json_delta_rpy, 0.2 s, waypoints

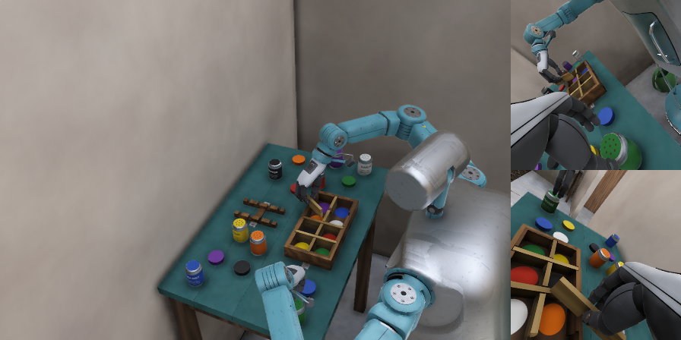R 536 -92 945, 0 0 -100, 41 91 0, 4, tips 16 37 124, 21 56 125, 4 56 125. L 372 266 947, 0 0 -100, -26 97 0, 56, tips 15 -11 124, 21 -83 126, 4 -83 125. Base. Camera -55 914 2004, 49 -61 -62, -82 -57 -8

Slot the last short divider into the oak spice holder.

{"right": {"position": {"x": -17.5, "y": -10.1, "z": 1.0}, "rotation": {"roll": 0.0, "pitch": 0.0, "yaw": 10.0}, "grip": 0.00, "thumb": {"thumb_x": 0.9, "thumb_y": 11.9, "thumb_z": -4.5}, "index": {"index_x": -1.2, "index_y": -7.1, "index_z": -3.0}, "middle": {"middle_x": 0.1, "middle_y": -4.3, "middle_z": -2.0}}, "left": {"position": {"x": 0.2, "y": 0.1, "z": -0.2}, "thumb": {"thumb_x": -0.1, "thumb_y": 0.4, "thumb_z": 0.0}, "middle": {"middle_x": 0.0, "middle_y": 0.2, "middle_z": 0.0}}, "base": {"forward": -0.1, "left": 0.0, "turn_left": 0.0}}
